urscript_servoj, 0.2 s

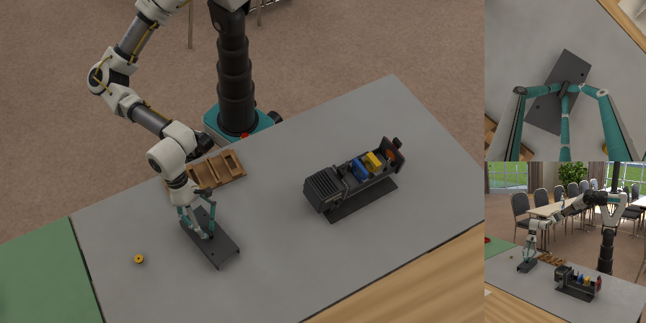R joints -21 50 24 110 49 -73 99, 447 -616 60, 45 -6 -89, -14 -99 0, 16, tips 0 -17 200, 8 6 200, -14 8 199. Torso joints 424. Base. Camera 893 -907 1291, -36 38 -85, 75 66 -3
servoj([-0.3623, 0.8645, 0.4184, 1.9168, 0.8600, -1.2721, 1.7267])
rq_move(232)
set_thumb([0.000, -0.017, 0.200])
set_index([0.008, 0.006, 0.200])
set_middle([-0.014, 0.008, 0.199])
set_torso([0.424])
set_base([0.000, 0.000, 0.0000])

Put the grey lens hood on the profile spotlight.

rq_move(240)
set_thumb([0.000, -0.014, 0.199])
set_index([0.003, 0.002, 0.199])
set_middle([-0.012, 0.007, 0.199])
set_base([0.000, 0.000, -0.0002])
